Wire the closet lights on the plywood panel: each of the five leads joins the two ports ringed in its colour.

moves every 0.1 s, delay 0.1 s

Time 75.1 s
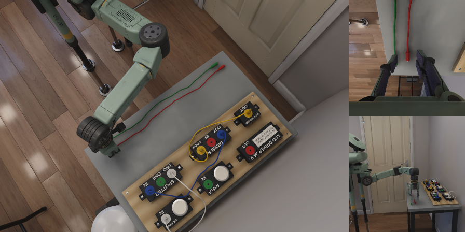C575 R436736284496600497561501421046e480687365

hold
R501504500499500500476
R502509500499499499500
R502512500
R501512500
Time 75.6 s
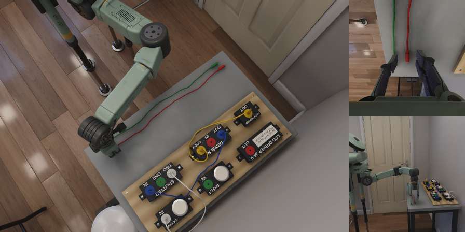C575 R436738284496600497561500421042e481688366

R500512500
R500511500
R500508500
R500504500
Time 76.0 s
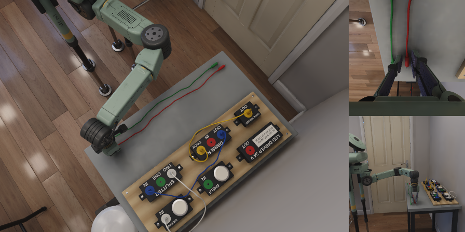C575 R437743284496600497562500421022e481690366

hold
hold
R500500500500500500478
hold
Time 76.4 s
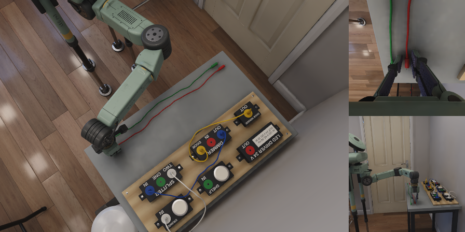C575 R437744284496600497562500421022e481691366

hold
hold
hold
hold
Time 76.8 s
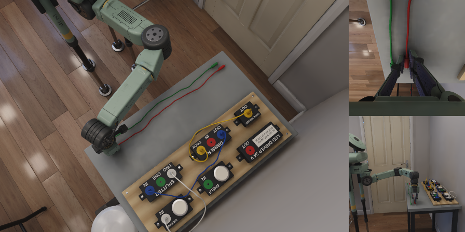C575 R437744284496600497562500421011e481691366

hold
hold
R502489500500501500500
R505477500500503501500
R512464501500510501500
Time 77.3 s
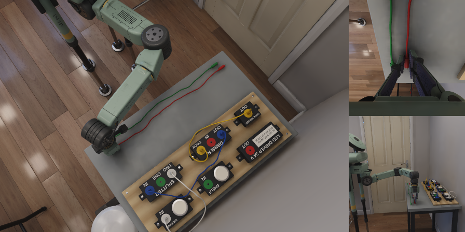C575 R437742284496600497561500421010e481690366

R522455501501517500500
R534448501502524496500
R542448501503529492500
R545453501503531488500
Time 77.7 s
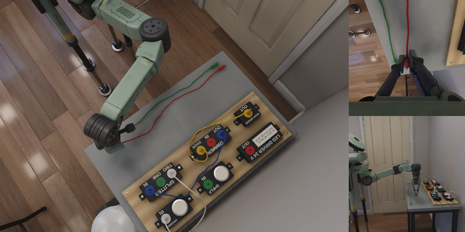C575 R444727284496600498546500411010e480682368

R545461502502531484500
R547466502501532482500
R548470503499532481500
R548475503497530480500e511486525
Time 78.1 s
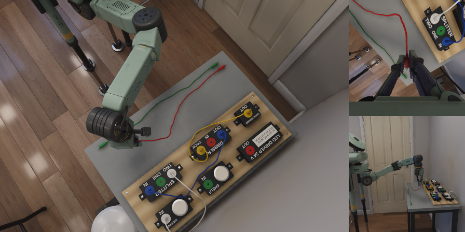C575 R465706285517599499497499400010e477672370

R549478504494530480500e518491533
R551482504492530480500
R552487505490529482500e530510547
R556493505488528482500e535526551
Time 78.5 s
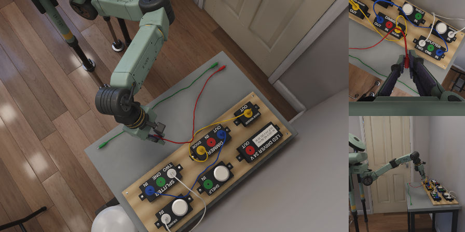C575 R486697287540589479454499411010e484667384

R560500505485527483500e535536558
R562512505483526484500
R561523505482522485500
R553537503482513487500
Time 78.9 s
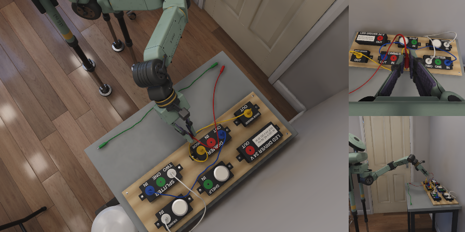C575 R511697289545570445423500437010e498681407

R540547500483505489500
R525550498487501491500
R513544498491500494500
R505535498494500497500
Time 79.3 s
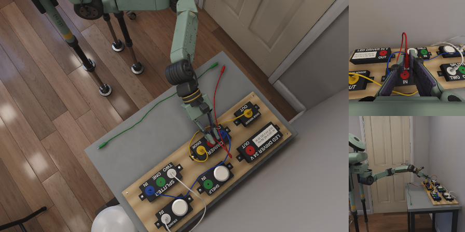C575 R529714289547547425415500447010e503705423

R502526499496500499500
R501514499
R500506499
hold
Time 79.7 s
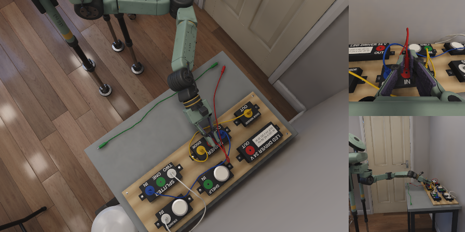C575 R531725289549541423415499447010e503716425

R500501500
hold
hold
R499504501
R499507501500500499500
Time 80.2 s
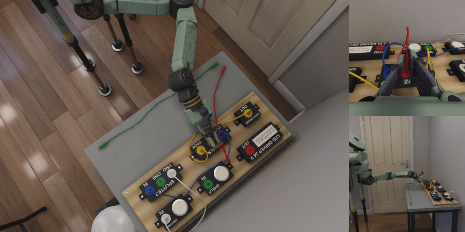C575 R531726289549541423415499447010e503716425

R500509500
R500508500
R500507500
R499505501
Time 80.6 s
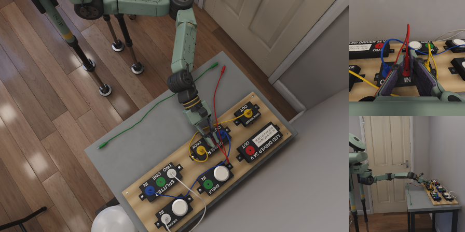C575 R531729289549540423415500447010e503719425

R498503503
R497503505
R496503506
R497504506
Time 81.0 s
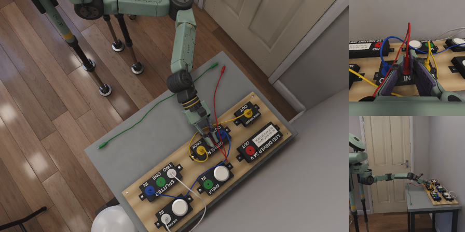C575 R530729289549539422415500447011e502720426

R498508504
R499511502
R500514501e500500500
R500516500
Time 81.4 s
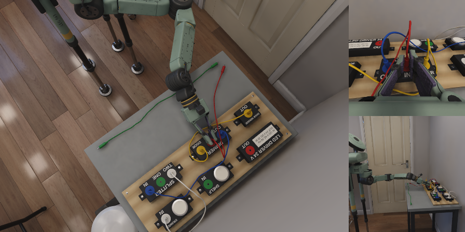C575 R529730291549538422415500447011e502722428

R500516500
R500515499
R500508499
R500501500
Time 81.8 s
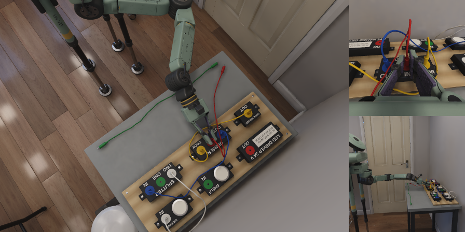C575 R529731291549537421415500447011e502722428

R500500500
hold
hold
R500500500501500500510
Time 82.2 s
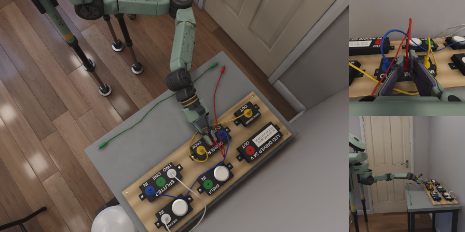C575 R529731291549540423415500447010e502720428

R500500500501500500506
hold
hold
hold
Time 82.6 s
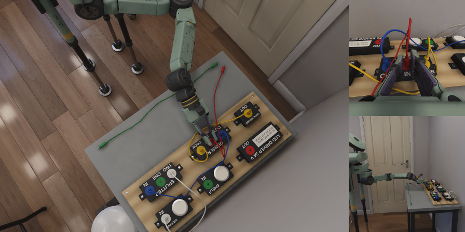C575 R529731291549541423415501447017e503719428

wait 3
R500496499
R502488498
R502487497500500500483
R501492498
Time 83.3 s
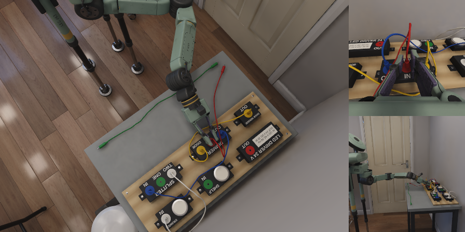C575 R530727291549541423415501447017e503718427

hold
hold
hold
hold
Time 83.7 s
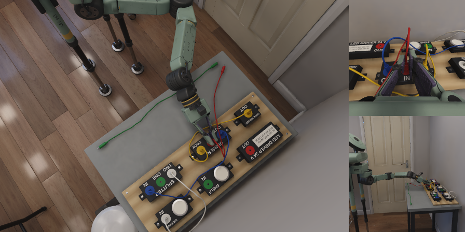C575 R530726290549541423415500447008e503717426

hold
hold
R501507501
R502514501
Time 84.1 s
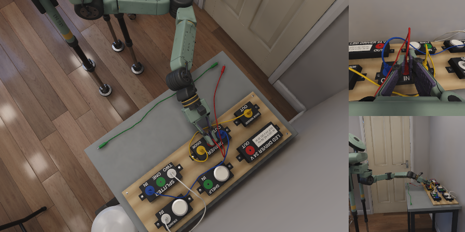C575 R530726290549541423415500447007e503717426

R502520501
R503525501502499501500
R503525501
R504521500
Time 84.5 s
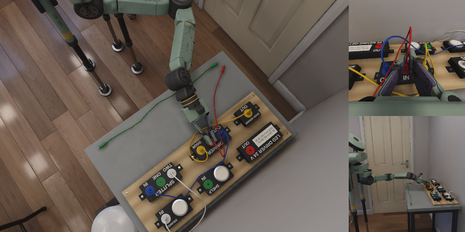C575 R529727290549537421415500447008e502721427

R503512500
R503502500e502486498
R503500500
hold
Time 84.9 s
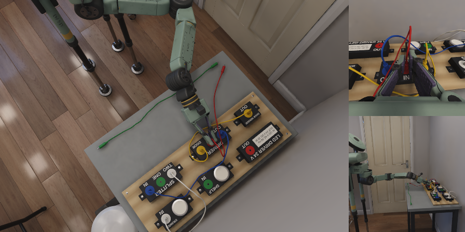C575 R529727290549540422415500447008e503719427

hold
R502507501
R502514501
R502522501
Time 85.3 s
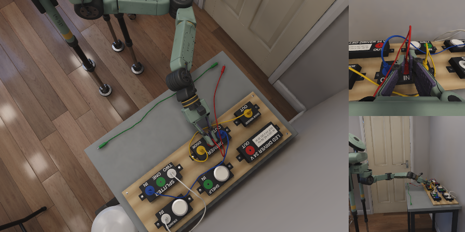C575 R530727290549539422415500447008e503718427

R502528501
R503530500
R503527500
R503514500
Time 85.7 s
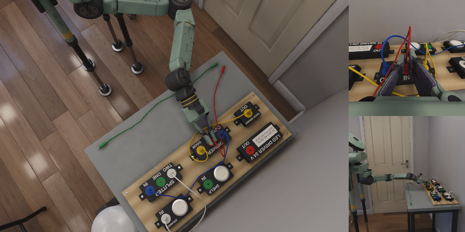C575 R529728290550535421415500447008e502722427

R503502500e503481497
R502499501
hold
R501499502
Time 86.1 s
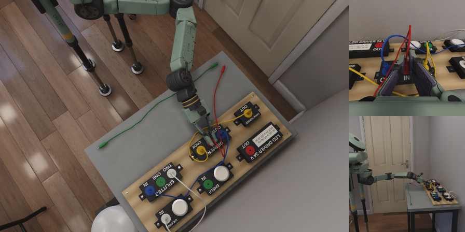C575 R530728290549540422415500447008e503718427

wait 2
R502499501
R502500500
R502504499
R502509500
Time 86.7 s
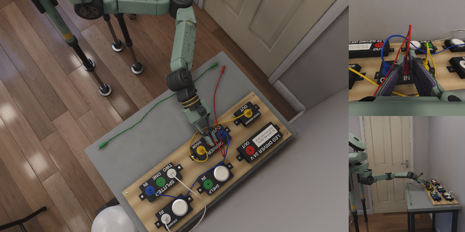C575 R530728290549541423415500447008e503717426

R502514500
R502518500
R503519500
hold
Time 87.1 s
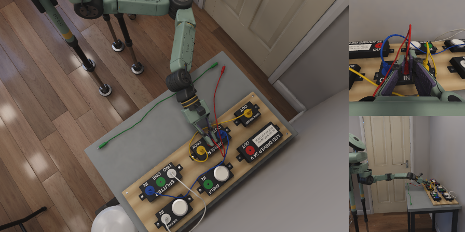C575 R530728290549538422415500447008e502720427

hold
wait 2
R502507500
R502498500
R502496501
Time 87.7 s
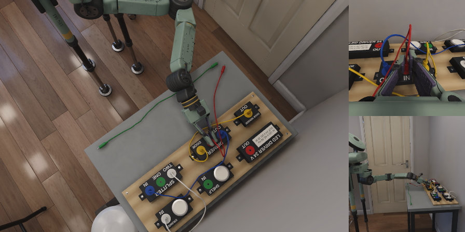C575 R530728290549539422415500447008e502720427

hold
hold
R501496501500500499514
R501497502
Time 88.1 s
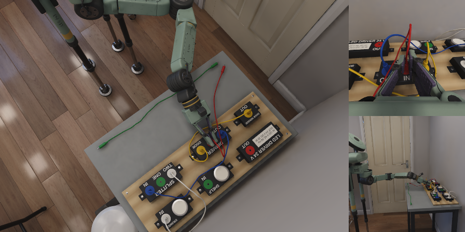C575 R530728289548541423415500447008e503718426

hold
hold
hold
R499500501
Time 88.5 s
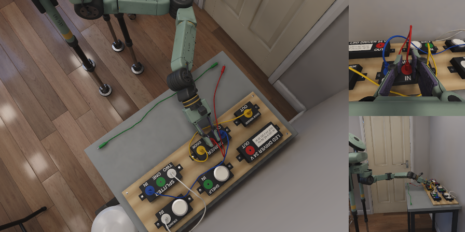C575 R530728290549541423415500447022e503718427

R495493507
R491484514e501487513
R490470521501500500500
R490459525503502501500
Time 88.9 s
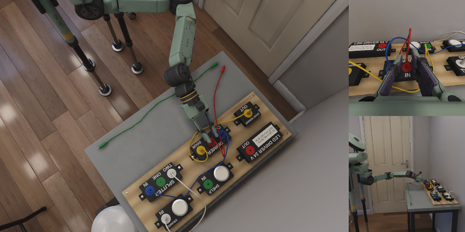C575 R528723294549541423415501447022e503716429

R495449530508506505500
R501445535513511508500
R508448543518514509500
R513456550521516509500e492464513
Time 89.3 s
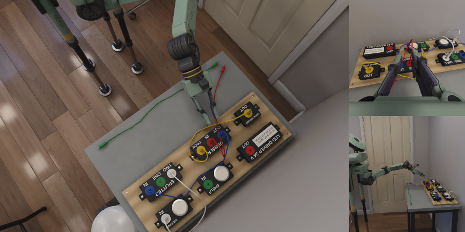C575 R527702308538554425410501456022e501698439

R518472558524519509500
R521491563526521508500
R521511561527522506500
R522524561529522505524
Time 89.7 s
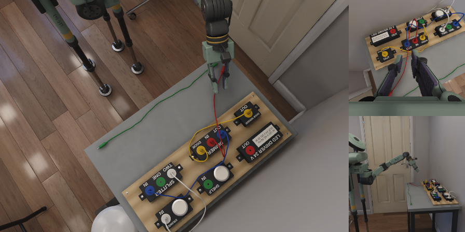C575 R535694333512581443402502482022e499686443

R520537554528521502500
R519546551528520500500
R516551544526518498500
R513553537523516496500
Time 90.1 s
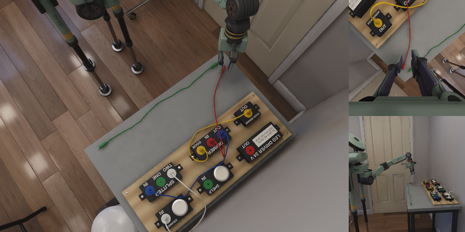C575 R543710355498597478401501513023e499683440

R510551528519513496500e500503502
R507545520514510497500e500499501
R504534512509506498500
R502525506505504498500
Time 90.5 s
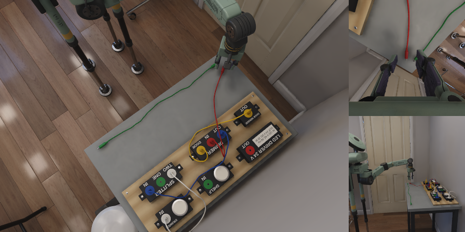C575 R547730366501600502405500530046e499685440

R501515502
R500507500
hold
hold
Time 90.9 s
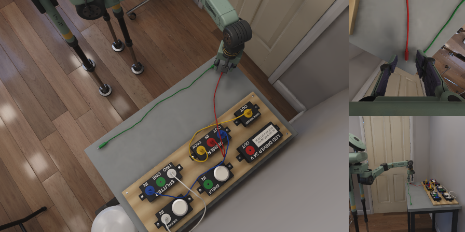C575 R547735367503600505405501533046e499687441

hold
R501506499501500501476
R501512498
R501515498
R500513499500501500500
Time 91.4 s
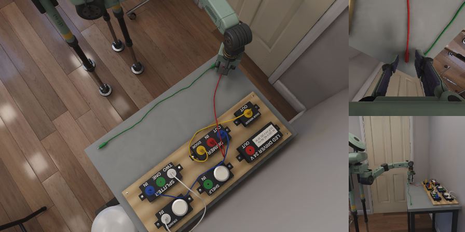C575 R547739366502600506405500532036e500688440

R499511500
R500510500
R500507500
R500504500
